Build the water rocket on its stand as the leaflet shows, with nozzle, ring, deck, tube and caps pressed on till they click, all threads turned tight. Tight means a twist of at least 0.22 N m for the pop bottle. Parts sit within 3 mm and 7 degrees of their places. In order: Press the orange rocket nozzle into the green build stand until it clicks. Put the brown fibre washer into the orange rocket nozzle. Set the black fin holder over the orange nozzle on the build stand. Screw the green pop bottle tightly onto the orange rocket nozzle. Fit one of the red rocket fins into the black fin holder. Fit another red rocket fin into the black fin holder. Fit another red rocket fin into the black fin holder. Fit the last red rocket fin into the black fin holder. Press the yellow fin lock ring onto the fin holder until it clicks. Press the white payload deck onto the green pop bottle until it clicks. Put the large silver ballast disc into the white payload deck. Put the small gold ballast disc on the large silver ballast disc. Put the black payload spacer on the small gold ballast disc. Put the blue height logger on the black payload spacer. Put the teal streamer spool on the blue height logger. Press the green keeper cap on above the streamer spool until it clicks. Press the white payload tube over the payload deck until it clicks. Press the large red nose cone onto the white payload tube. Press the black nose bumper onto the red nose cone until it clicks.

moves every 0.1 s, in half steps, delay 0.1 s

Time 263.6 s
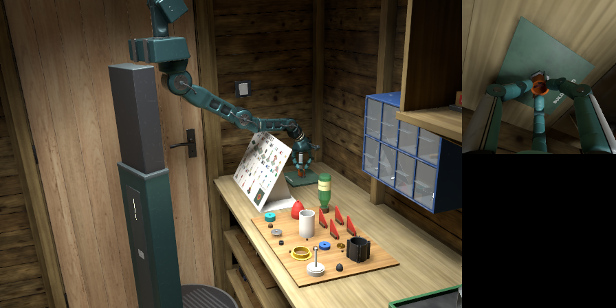C519 R579689745501600501404501473027t500478653i520512652m483510651e505613712

Rt500499500m498501501
R502488500t500494500i503502500m496502500
R502466502t500489500i509505500m492505499
R503438508t500485500i513508500m488507499
R504412522t500483500i515509500m485509500
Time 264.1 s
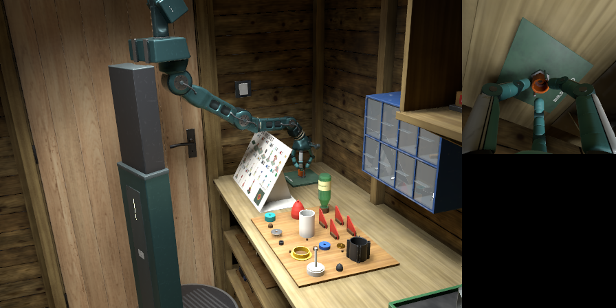C519 R579686746501600501404501473040t500471653i524514652m475514653e504614712

R505392533498502500500t500482500i516509500m484509500
R501380538t500486500i513508500m487507500
R495376538498502502500
R487376537498502502500
R481380533498504500500
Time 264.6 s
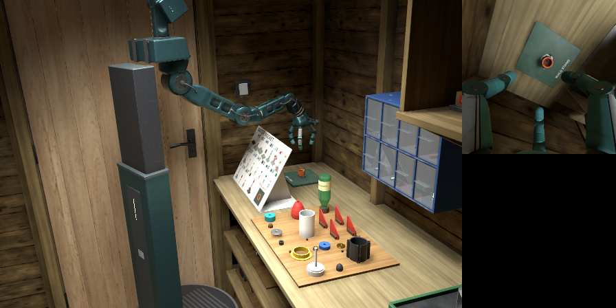C519 R580657754501600500403501474087t500448653i545526652m455526653e505609717

R476390526500504500500
R476410520502504502500
R481438515
R489464507
R496486502
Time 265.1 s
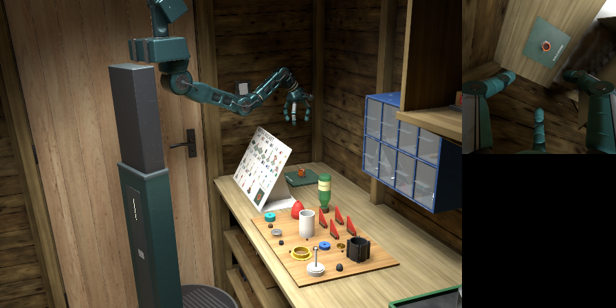C519 R574630761501600500403501477090t500447653i546527652m454526652e506601724

hold
hold
hold
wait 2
R502502500
hold
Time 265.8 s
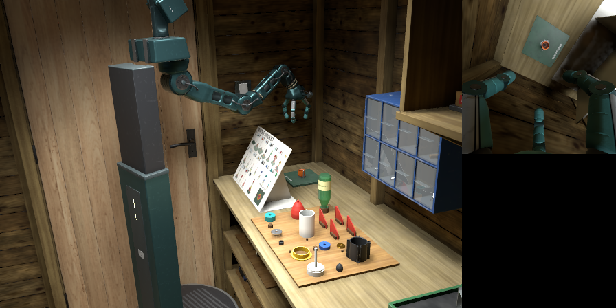C519 R573628761501600500403501477090t500447653i546527652m454526652e507600724

hold
hold
B498500499
B491500497
B481500493
B471500488
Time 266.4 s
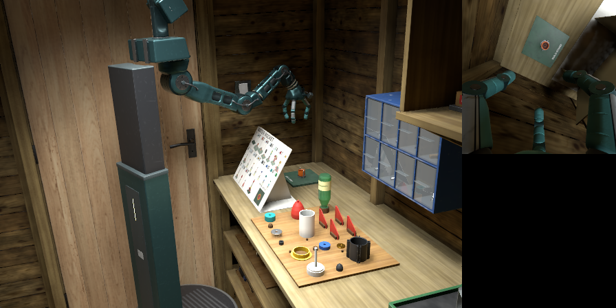C519 R573629760500600500403500478090t500447653i546527652m454526652e506600723

B462501483
B454501480
B447501480
B442501479
R498500500 B438502476
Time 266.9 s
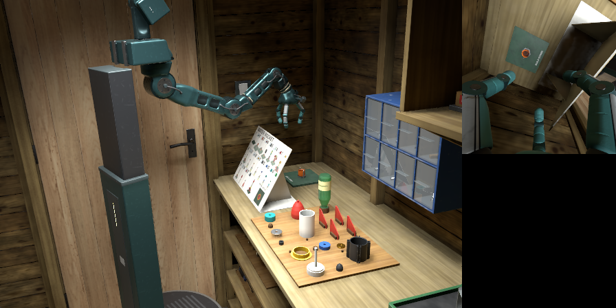C519 R561628737501600500401500484090t500447653i546527652m454526652e491600704

B435502475
B433502476
B432502476
B435502476
B438501478
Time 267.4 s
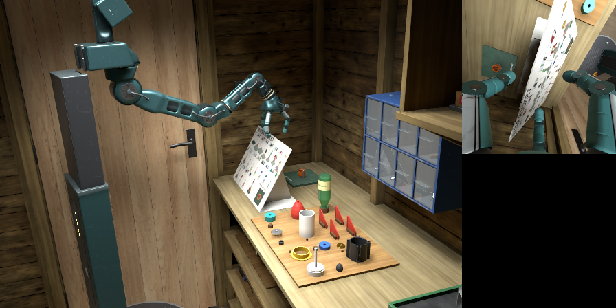C519 R538628701501600500400501493090t500447653i546527652m454526652e466600676

B442501480
B448501480
B455501482
B463501487
R504502504 B472500490
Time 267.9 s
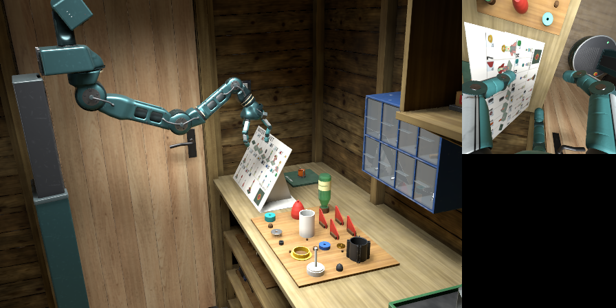C519 R516628674501600500400501501090t500447653i546527652m454526652e442600654

B482500494
B491500496
B501500495
B512500487
B523500476
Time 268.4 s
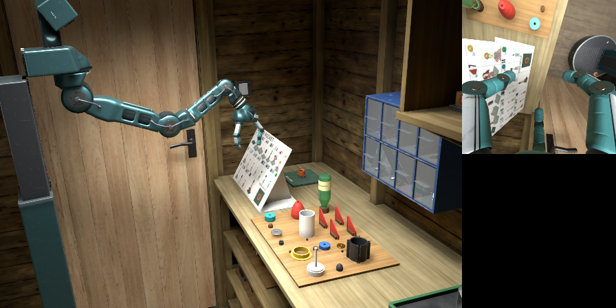C519 R509628666501600500400501504090t500447653i546527652m454526652e435600648

R506504498 B532499464
B540498454
R506504496 B548498446
B555497441
B561497434
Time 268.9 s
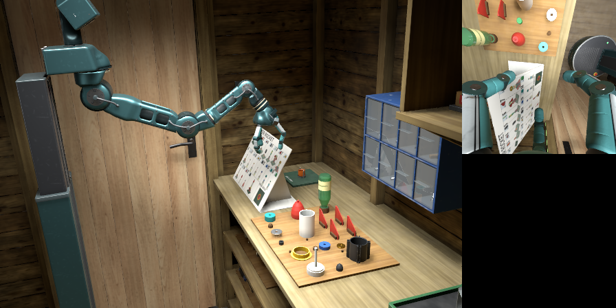C519 R532628649501600500402501518090t500447653i546527652m454526652e457600641

B564496430
B566496428
B566496428
R498500496500502500500 B565496429
B562496432
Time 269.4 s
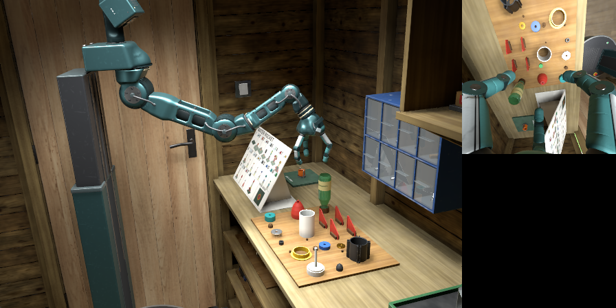C519 R569628608500600499410501543090t500447653i546527652m454526652e493600621

B557496438
B552497445
B544497453
B536498462
R496496504 B527499473
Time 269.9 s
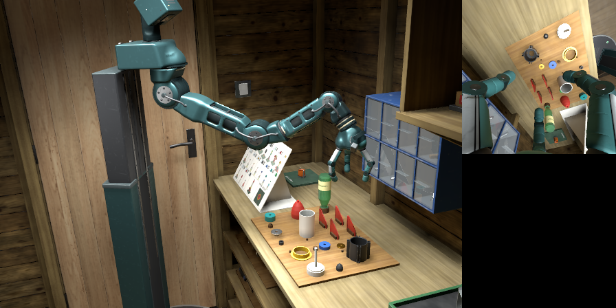C519 R590629565500600499423500564090t500447653i546527652m454526652e520600596

B516499484
R496496506500498500500 B506499493
hold
hold
hold
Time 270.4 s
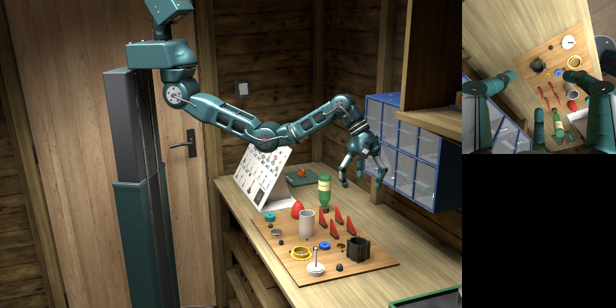C519 R594629555500600500426500567090t500447653i546527652m454526652e526600589

hold
R504502498
hold
hold
hold
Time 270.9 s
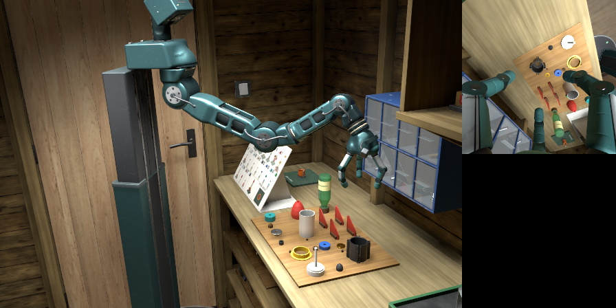C519 R594629555500600500426500567090t500447653i546527652m454526652e526600589

R500504500 B500500500
R500518500e500516500
R500534500e500534500
R500546500e500544500
R500548500e498544500
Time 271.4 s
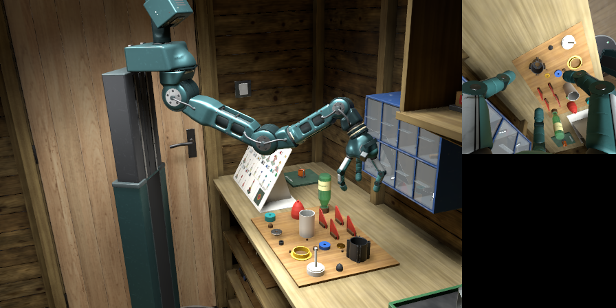C519 R594632555500600500426500567090t500447653i546527652m454526652e525603589

R500540500e500540500
R500538500e500540500
R500540500e500540500
R500534500e502536500
R500518500e504524498
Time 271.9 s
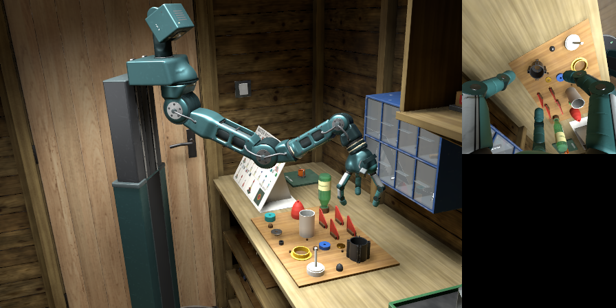C519 R594645555500600500426500567090t500447653i546527652m454526652e525615589

hold
R500498500
hold
hold
R504522504
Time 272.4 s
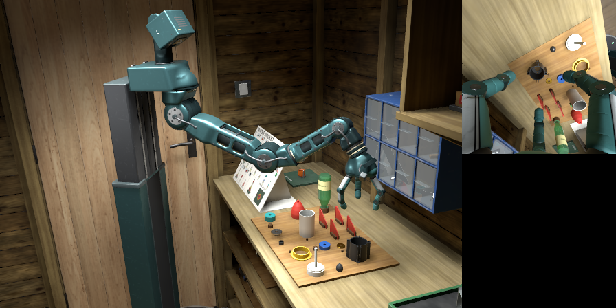C519 R594647555500600500426500567090t500447653i546527652m454526652e526618589

R509546511500502500500
R513572519
R514590527
R512600531
R508594529500502498500
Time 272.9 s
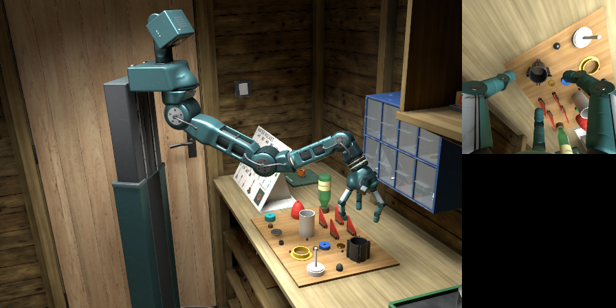C519 R596661559500600500427500568090t500447653i546527652m454526652e524623592

R504572522
R501546516
R499522508
hold
R500500500
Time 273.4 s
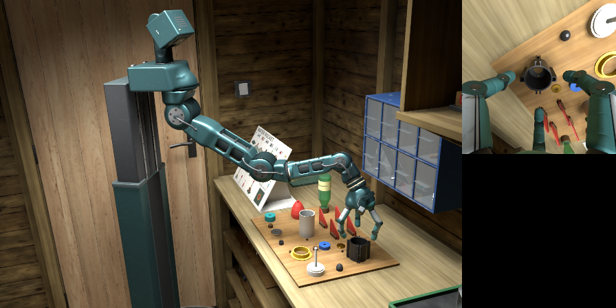C519 R597678564500600500427500569090t500447653i546527652m454526652e522629596

hold
R500502500t500503500i497499500m502499500
R502520498t500505500i496497500m504497500
R502540498
R502552498500498502500t500505500i496497500m504497500
R502556498t500505500i496498500m504498500
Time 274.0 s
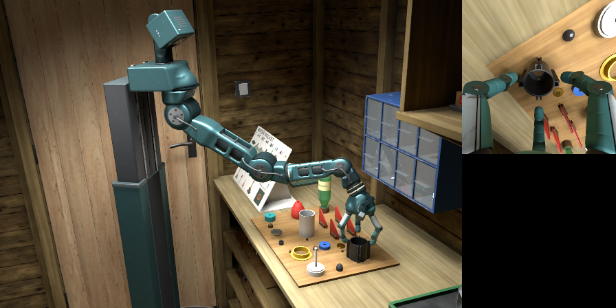C519 R598684564500600500427500568081t500451653i543525652m458524652e522629596

R502546500t500505500i496498500m504498500
R500532500500500498500t500505500i496498500m504498500
Rt500505500i496498500m504497500
R498504500t500505500i496498500m504497500
Rt500506500i496498500m504497500
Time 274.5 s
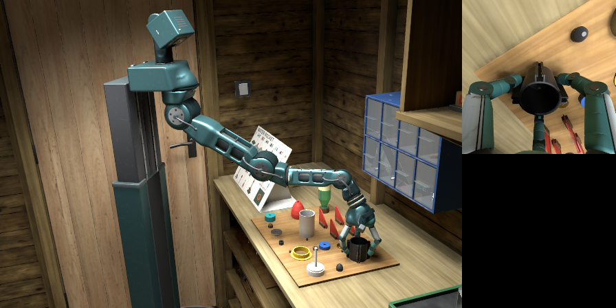C519 R598693564500600500427500568067t500459653i537521652m463521653e522628596

Rt500506500i496498500m504497500
Rt500506500i496498500m504497500
Rt500504499i496498499m504498499
R500496500t500510497i488493497m512493497
R500480500502504500500t500516494i480489493m520489493
R500464498506510498500t500517494i478487492m522488492
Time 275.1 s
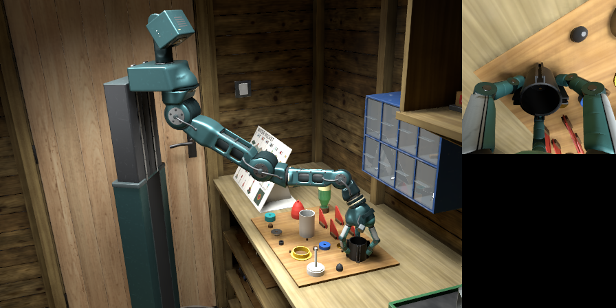C519 R598693564500600500427500568059t500464653i534520652m467519653e522628596

R496458494514526495500
R493460491525544494500
R495458486535564491500
R498456480541580487500
R502452472543586485500
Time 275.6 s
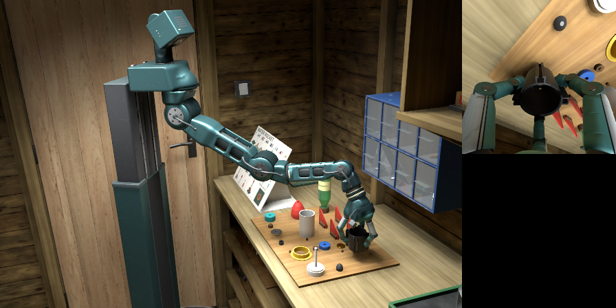C519 R597683562508598517453489587057t500465652i534519652m468519652e522626591

R508450473541588483500
R512446471539588483500
R514446473541586483500
R518444473542586481500
R518446475542588481500
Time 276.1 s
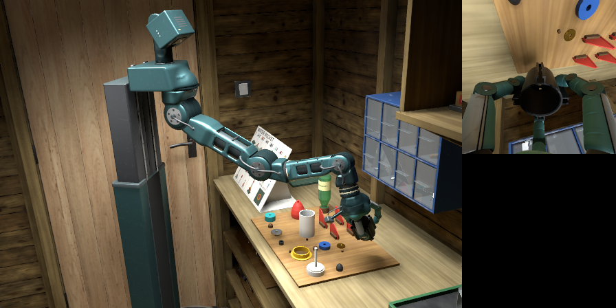C519 R600668555546583532525453585057t500465652i534519652m468519652e520622582

R516446481544586481500
R511446485546584482500
R509446489546584482500
R507444489546586482500
R507444485544586481500
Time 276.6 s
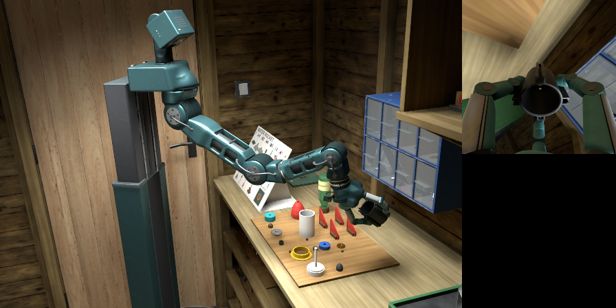C519 R605652550578562509560422519057t500465652i534519652m468519652e517625580

R506442478542586481500
R506438476542588479500
R504438478540588477500
R503442486540582477500m521489492
R503446492538572479500i478488492m521489492
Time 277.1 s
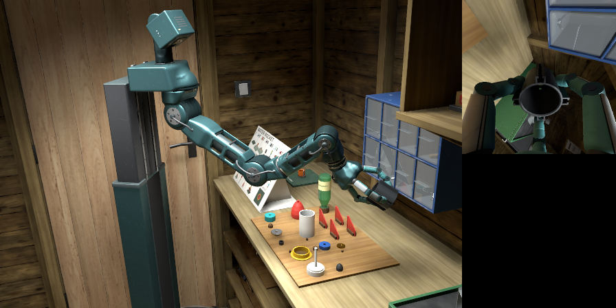C519 R607636543578551463527420446057t500465652i534519652m468519652e517626582

R500460498530554482500i478488492m521489492
R498476500521534488500i478488492m521489492
R498490500511516493500i478488492m521490492
Ri478488492m521490492
R500500500500500500500i478488492m521490492
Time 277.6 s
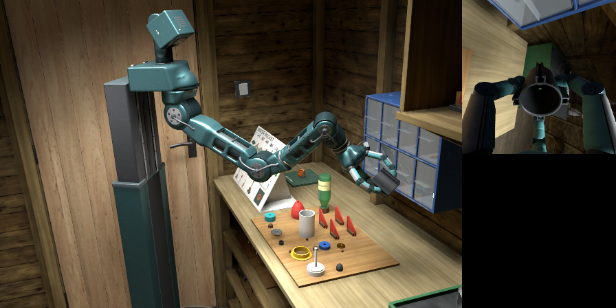C519 R606626542564553445488435425057t500465652i534519652m468519652e520624584

Ri478488492m521490492
Ri478488492m521490492
Ri478488492m521490492 B495500502
Ri478488492m521490492 B486500505
Ri478488492m521490492 B476500509
Ri478488492m521490492 B467500512
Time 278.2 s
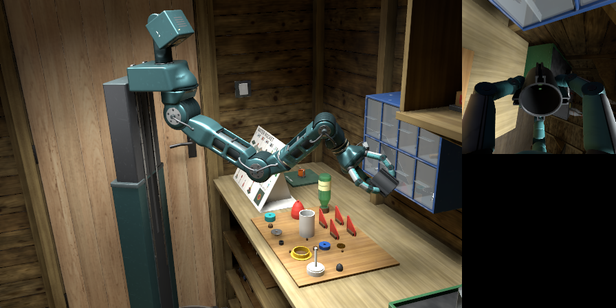C519 R606627543564553445489435424057t500465652i534519652m468519652e518624585

Ri478488492m521490492 B459499516
Ri478488492m521490492 B451499519
Ri478488492m521490492 B445499520
Ri478488492m521490492 B440499521
Ri478488492m521490492 B437499524
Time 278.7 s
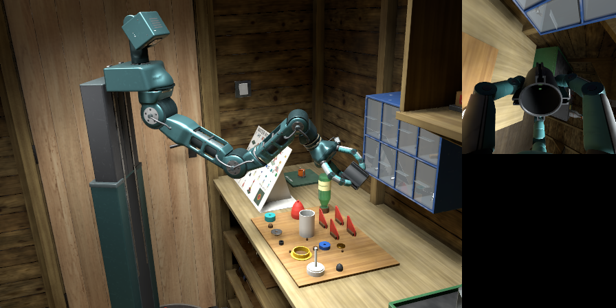C519 R586627560568553449494435424057t500465652i534519652m468519652e497624597

R496498502i478488492m521490492 B434499526
R498498502i478488492m521490492 B432498527
Ri478488492m521490492 B432498526
Ri478488492m521490492 B435499524
Ri478488492m521490492 B439499522
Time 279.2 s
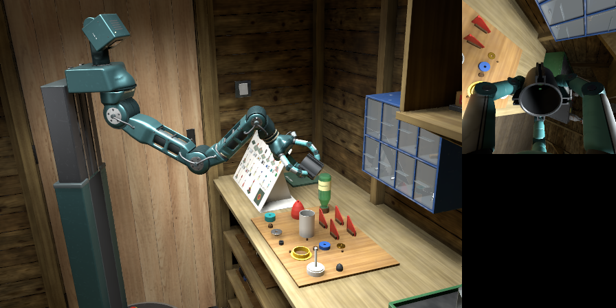C519 R556626584573553456501435424057t500465652i534519652m468519652e463624611

Ri478488492m521490492 B443499523
Ri478488492m521490492 B448499521
Ri478488492m521491492 B456499517
R502502498i478488492m521491492 B464499514
Ri478488492m521491492 B472499510
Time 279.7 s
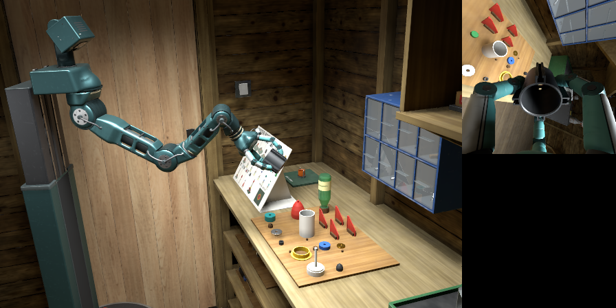C519 R528626601576553462507435424057t500465652i534519652m468519652e435624620

Ri478488492m521491492 B481500506
Ri478488492m521491492 B492500502
Ri478488492m521491493 B502500504
Ri478488492m521491493 B512500511
Ri478488492m521491493 B522500521
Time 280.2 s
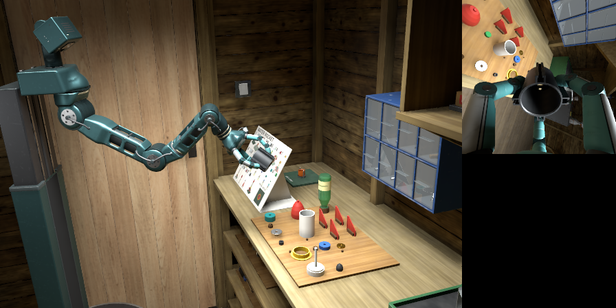C519 R521626605577553464509435424057t500465652i534519652m468519652e427624622

R506502504i478488492m521491493 B531501530
Ri478488492m522491493 B540501539
Ri478488492m522491493 B548502545
Ri478488492m522491493 B554502550
R504504504i478488492m522491493 B559503554
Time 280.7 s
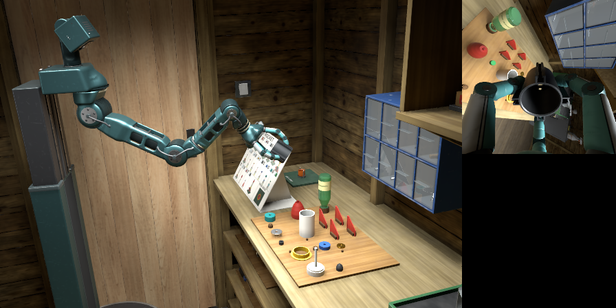C519 R542626628581553473518435426057t500465652i534519652m468519652e446624635

Ri478488492m522491493 B564503558
Ri478488492m522491493 B566504560
Ri478488492m522491493 B567504561
Ri478488492m522491493 B566504560
Ri478488492m522491493 B564504557
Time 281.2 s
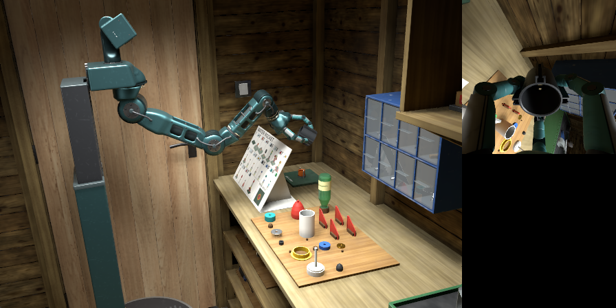C519 R574627679584553492534435432057t500465652i534519652m468519652e479624664

Ri478488492m522491493 B560504554
Ri478488492m522491493 B555503548
Ri478488492m522491493 B549502541
Ri478488492m522491493 B541502535
R496496496i478488492m522491493 B532502530
